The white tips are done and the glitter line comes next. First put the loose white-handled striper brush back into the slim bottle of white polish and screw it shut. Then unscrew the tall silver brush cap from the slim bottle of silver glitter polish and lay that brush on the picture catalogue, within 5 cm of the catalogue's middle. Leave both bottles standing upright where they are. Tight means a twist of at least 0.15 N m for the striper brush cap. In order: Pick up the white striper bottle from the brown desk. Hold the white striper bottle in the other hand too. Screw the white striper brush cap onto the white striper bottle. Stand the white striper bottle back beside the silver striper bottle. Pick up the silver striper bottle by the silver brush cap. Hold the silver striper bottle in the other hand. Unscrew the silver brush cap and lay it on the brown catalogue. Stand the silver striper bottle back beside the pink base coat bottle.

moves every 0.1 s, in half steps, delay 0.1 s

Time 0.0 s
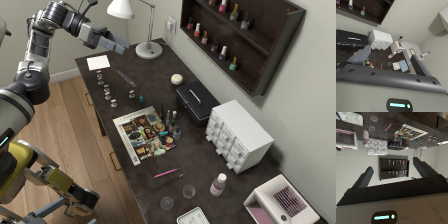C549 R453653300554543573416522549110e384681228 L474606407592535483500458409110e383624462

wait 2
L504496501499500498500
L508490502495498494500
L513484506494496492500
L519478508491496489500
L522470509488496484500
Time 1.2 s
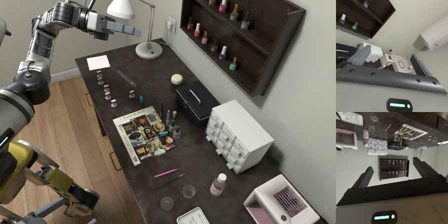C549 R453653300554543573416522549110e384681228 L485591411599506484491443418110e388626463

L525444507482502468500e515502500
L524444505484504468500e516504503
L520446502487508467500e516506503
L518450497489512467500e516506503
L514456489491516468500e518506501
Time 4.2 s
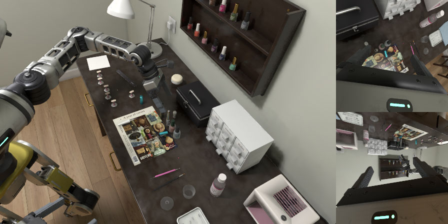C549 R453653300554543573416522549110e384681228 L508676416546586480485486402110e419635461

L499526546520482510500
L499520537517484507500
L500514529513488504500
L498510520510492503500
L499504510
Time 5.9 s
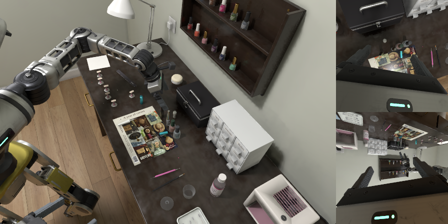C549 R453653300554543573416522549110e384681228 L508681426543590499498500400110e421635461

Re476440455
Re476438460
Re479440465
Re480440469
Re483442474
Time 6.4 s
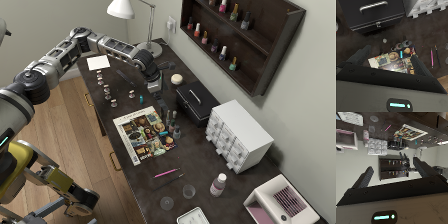C549 R453653300554543573416522549110e377663215 L508681426542591499498500400110e421635461

Re485446479
R499500502e490452485
Re491450487
Re491454489
R500500500500498500460e494464492 L502502501499500502460
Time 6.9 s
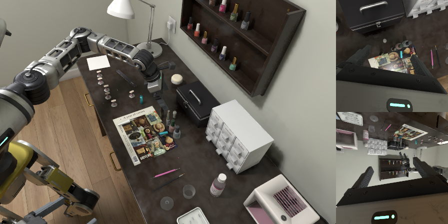C549 R453653300554543573416522549110e375652212 L508681426543590499498500400110e421635461

R501500504508494502460e499484498 L510510507500494506460
R502502509517492505460 L522518517501488511460
R504504516525488507466 L532526524500484515490
R502502521531484509500 L540530528499480518500
R504502522533482510500 L534528525499482516500
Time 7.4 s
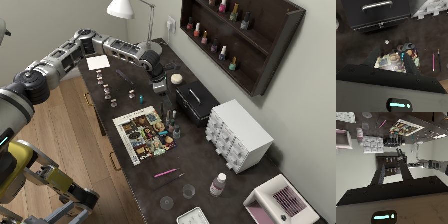C549 R453653302547534582412512545036e375651212 L513685430534594502508500400065e430636457

R504502520532482512500 L526522518499486512500
R503502520532482512500e512528508 L515512513500492506500e522494488
R503502520535482510500e518554522 L508506507501496504500
R503500520533482510500e520572531 L505500504
R503502520533482510500e521568535 L502502501500498500500
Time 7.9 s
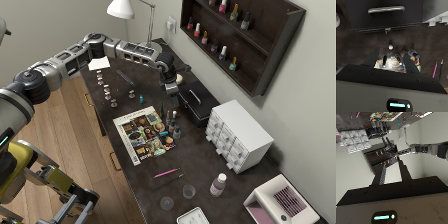C549 R454654308529510595405491530036e380665217 L519689434525597505517500401065e436637454

R503500518533482510500
R503502518534482512500
R504502516532482512500
R504500516533484510500
R504500516533484510500
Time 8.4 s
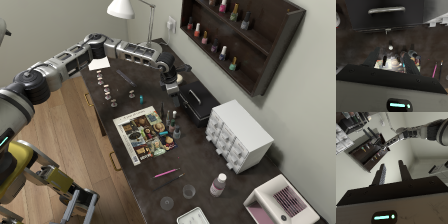C549 R455654312513482598403475509036e385680227 L519689434526597505518500402065e436637454

R504500516533482510500
R504502514532482512500
R504502514532482512500
R504502514533482510500
R506500514533484510500
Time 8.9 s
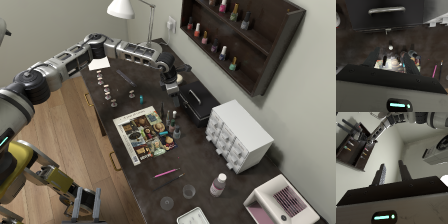C549 R456654316501454589407467484036e391691241 L519689434526597505518500402065e436637454

R507502512532484512500
R505502512532482512500
R505502512533482510500
R507502511533482510500
R507502511533482510500
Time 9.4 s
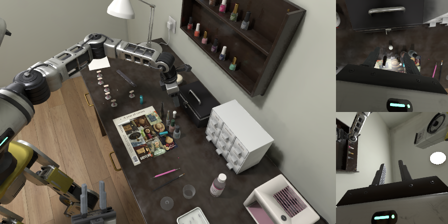C549 R458655319494431572414467461036e394696253 L519689434526597505518500402065e436637454

R505502510532482512500
R508504509532484512500
R508504509532484512500
R508504509533482510500
R508504509533482510500
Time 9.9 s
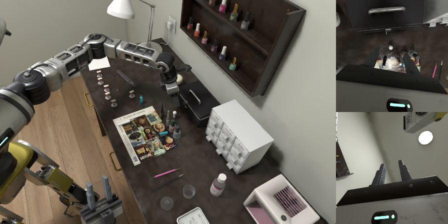C549 R460655322492411544426476437036e398701271 L519689434526597505518500402065e436637454

R510506509532482512500
R510506509534482512500
R510506509535482510500e510498551
R508506509533484510500e512494543
R508504507527486508500
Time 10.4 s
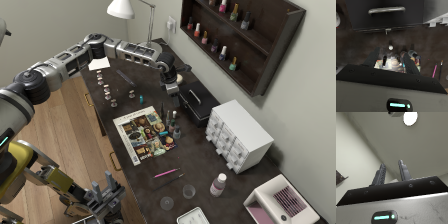C549 R462657324496401513440492421036e401701285 L519690434526597505518500402065e436637454

R507504504521488506500
R503504503513492504500e504496514
R502502501
hold
hold
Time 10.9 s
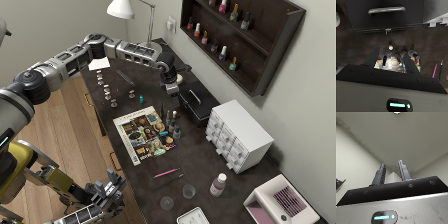C549 R464658325500400500446501416036e402700289 L519689434526597505518500402065e436637454

L500528500500500500460
L502556501500500500460
L504568501500500500466
L502562501
L500550500
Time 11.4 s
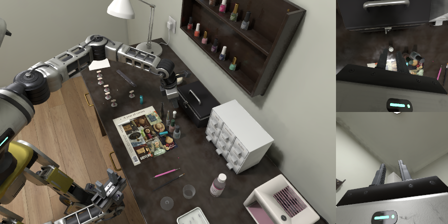C549 R464658325500400500446500416036e402700289 L519701434525597505518500402023e437639453

L500538500
L500530500
L500522500
L500514500
hold
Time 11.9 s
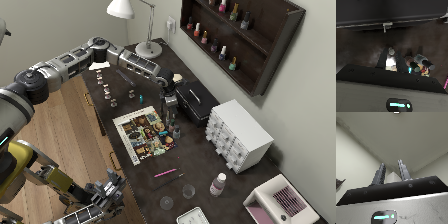C549 R464658325500400500446500416036e402700289 L519709434526597505518500402023e438641452

hold
hold
L500498500500500500477
hold
hold
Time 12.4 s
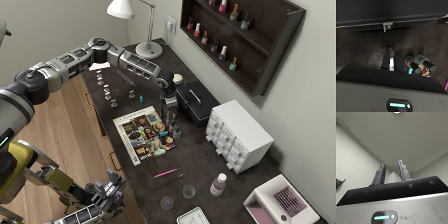C549 R464658325500400500446500416036e402700289 L519710434526597505518500402010e438641452

L500500500
R500500500500514500500e501500496 L500490500
R500500500500538500500e502500494 L500472500
R500500500500554500500 L500450500
R500498500500560500500e501498498 L500434500
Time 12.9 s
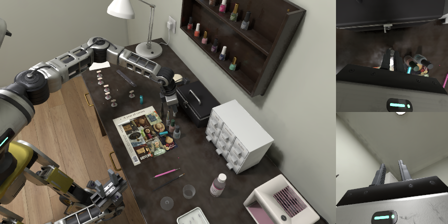C549 R464658325500400500428500431036e402700289 L519704434526597505518500402010e437640453

R500500500500560500500 L498418499
R501500498500560500500e501500498 L499406498500502500500
R500500500500560500500e501500498 L492406483500508500500
R500500500500560500500 L481414459499516502500
R500500500500560500500e500500500 L469432435499524502500
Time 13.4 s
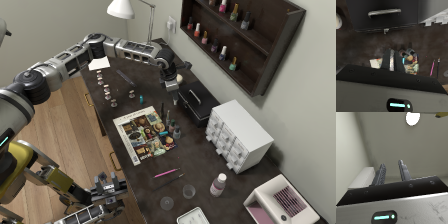C549 R464658325500400500402500480036e402700289 L517680430526597503512500401010e436636454

R499500502500560500500 L462450418500532500500
R500500500500560500500e501500496 L458462410500536500500e500488500
R500500500502560501500e503498497 L456464408500536500500e506486495
R501500498500560500500 L456462408499536502500
R500500500500560500500e498500501 L456460410499536502500
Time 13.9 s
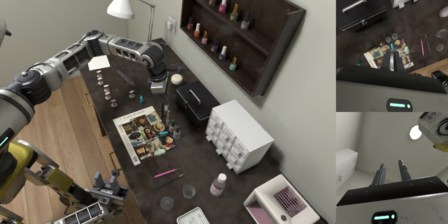C549 R464658325500400500405500530036e402700289 L507670409526596496484501401010e436633454

R500500500500560500500 L455458412499536502500
R500500500500560500500e501500498 L456456410500536500500
R500500500500546500500 L456456410500534500500
R500500500500522500500 L457456412498534501500
R500500500500506500500 L457456412498534501500
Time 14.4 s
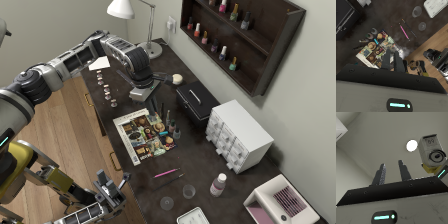C549 R464658325500400500430500571036e402700290 L494657383523597487450500414010e445629447

R500500500 L457456412500536500500
L455454412500536500500e541470454
L455456412499534502500e540466449
L455458412499534502500
L455458412500536500500
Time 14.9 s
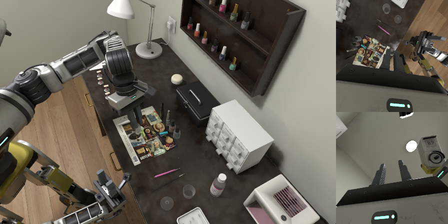C549 R464658325500400500430500572036e402700290 L482645359517597481425500434010e457622433

L455464412498536499500
L454472409498536499500
L454484407500536500500
L452494407500536500500
L456510416499534502500
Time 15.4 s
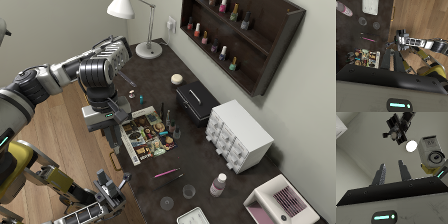C549 R464658325500400500430500572036e402700290 L469639335510597477407501463010e465615413

L464530431498528501500e515502448
L478548456498518499500
L489554480498508499500
L497552497
L501544502500500500500
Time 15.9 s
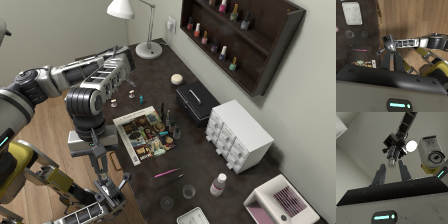C549 R464658325500400500430500572036e402700290 L464649324506597475403500477010e468618406

L502528501
L500512500
hold
hold
hold
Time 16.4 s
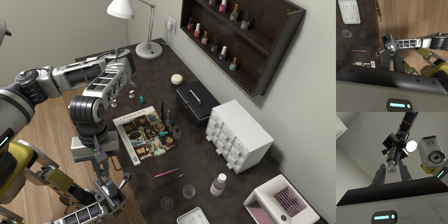C549 R464658325500400500430500572036e402700290 L464654324506597475403500477010e469621407

hold
hold
hold
hold
hold
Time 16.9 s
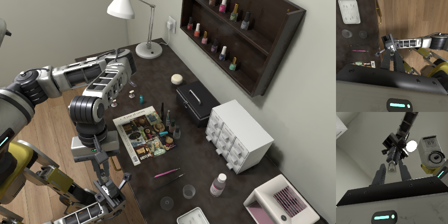C549 R464658325500400500430500572036e402700290 L464654324506597475403500477010e469621407

hold
hold
hold
hold
hold
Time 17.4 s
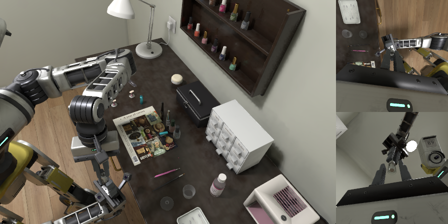C549 R464658325500400500430500572036e402700290 L464654324506597475403500477010e469621407

hold
hold
hold
hold
hold
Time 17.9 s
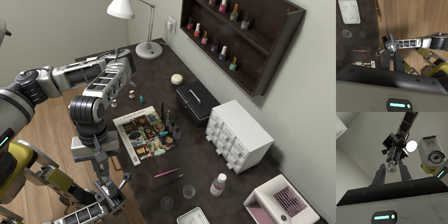C549 R464658325500400500430500572036e402700290 L464654324506597475403500477010e469621407

hold
hold
hold
hold
hold
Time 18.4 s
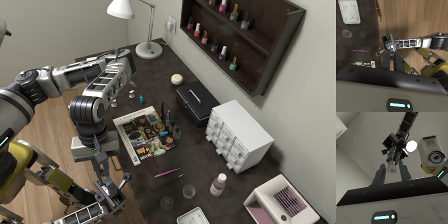C549 R464658325500400500430500572036e402700290 L464654324506597475403500477010e469621407

R500500500500500500464
hold
hold
hold
hold
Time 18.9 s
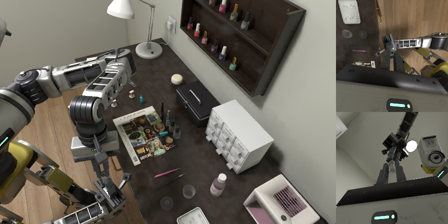C549 R464658325500400500430500572020e402700290 L464654324506597475403500477010e469621407

hold
L500500500500500500540
hold
hold
hold
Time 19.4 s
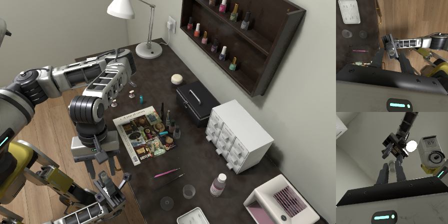C549 R464658325500400500430500572020e402700290 L464654324506597475403500477050e469621407

hold
hold
L503488505500502500500
L505466512500504500500
L518462532502512499500
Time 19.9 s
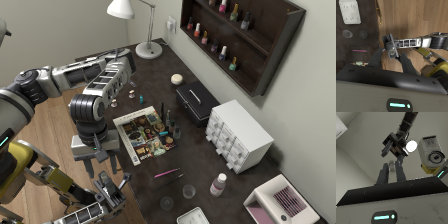C549 R464658325500400500430500572020e402700290 L464651326506597475402500479050e468620408

L534482562505524497500
L544504584507534498500
L544516592507536498500
L538528590507536496500
L530544588507534496500
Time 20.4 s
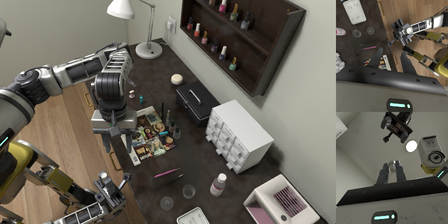C549 R464658325500400500430500572020e402700290 L474651346502598479400503507050e463626424

L523558584507532498500
L519562583507532498500
L513564583507534496500
L507566583507534496500
L501566582507532496500e446516557
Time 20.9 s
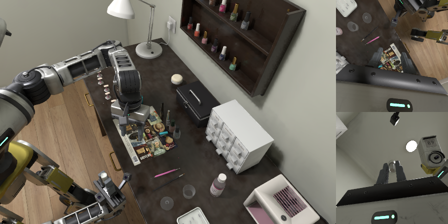C549 R464658325500400500430500572020e402700290 L479668369499599485407505537050e452635441

L499566581507532498500e442510556
L492564583507534498500
L486564583507534498500
L481562584506532495500
L477560585506532495500
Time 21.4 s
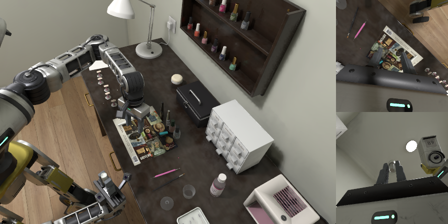C549 R464658325500400500430500572020e402700290 L477684389498600490421504561050e439637452

L471558583507534496500
L465554582507534498500
L459550582507534498500
L455548581507532498500
L458542571507528498500
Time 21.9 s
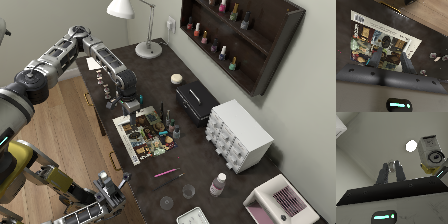C549 R464658325500400500430500572020e402700290 L467700414499600497446502584050e414633463

L467532555505522497500
L479522537502516499500
L489512522
L495506511502504501500
hold
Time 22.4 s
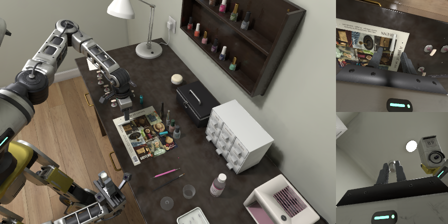C549 R464658325500400500430500572020e402700290 L462706423500600500458500591050e406630464

L500500500500500500500
hold
hold
hold
hold
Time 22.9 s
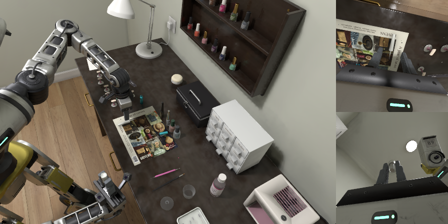C549 R464658325500400500430500572020e402700290 L461706423500600500458500591050e406630464

hold
L500522500500498500478
L502544501500496500500
L502550501500496500500
L502544501
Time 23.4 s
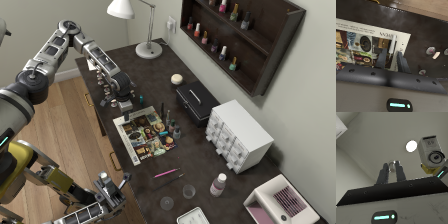C549 R464658325500400500430500572020e402700290 L462713423500600500456500590028e409630464

L500536500501498498500
L500528500
L500520500500500500500
L500516500
L500510500
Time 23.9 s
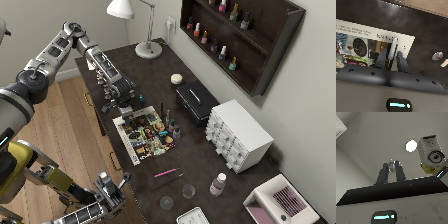C549 R464658325500400500430500572020e402700290 L462720423500600500455500589028e412631463

hold
hold
L500500500500500500472
hold
hold
